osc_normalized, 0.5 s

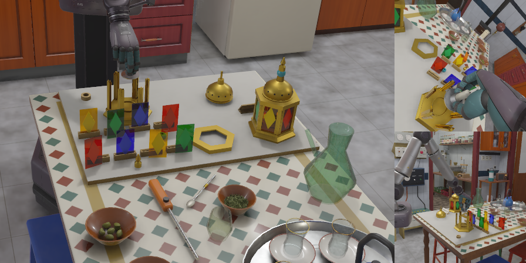R 533 155 173, 1 1 -100, 94 33 1, 14, tips 15 31 124, 24 62 125, 6 59 125, -10 43 56, -22 42 51. Camera 2153 218 1039, -83 8 -55, 4 100 8

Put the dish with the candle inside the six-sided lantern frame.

[0.005, -0.008, -0.084, 0.000, 0.000, 0.000, 1.00, 0.000, 0.000, 0.000, 0.000, 0.000, 0.000, 0.000, 0.000, 0.000, 0.000, 0.000, 0.000, 0.000, 0.000, 0.000]
